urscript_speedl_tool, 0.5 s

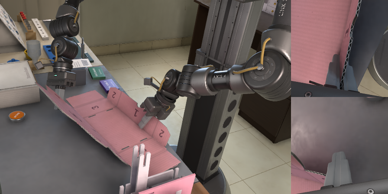R -245 630 896, -1 80 -60, -72 41 56, 0. L 58 651 860, -44 90 8, 73 31 61, 3. Base. Camera 668, 5 53 85, 99 -10 0

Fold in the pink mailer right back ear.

speedl(in_tool([-0.095, -0.073, -0.071, 0.00, 0.00, 0.00]), a=5) # right
rq_move(254) # right
speedl(in_tool([0.000, 0.000, 0.000, 0.00, 0.00, 0.00]), a=5) # left
rq_move(255) # left
set_base([0.000, 0.000, 0.000])
